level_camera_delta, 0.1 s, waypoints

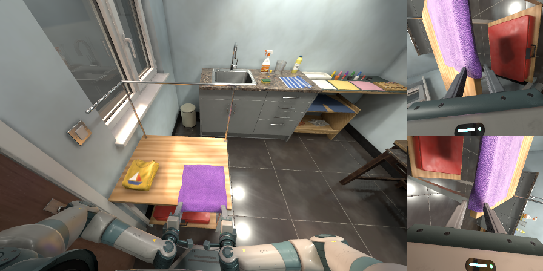R 108 826 227, 6 61 79, 4 -79 61, 46. L -130 827 244, 5 62 79, -4 79 -61, 46. Base. Head 4 45. Camera 1629, 0 71 71, 100 0 0

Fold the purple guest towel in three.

R500496501499500500490 L500496501499501500490 B500500500 E500504
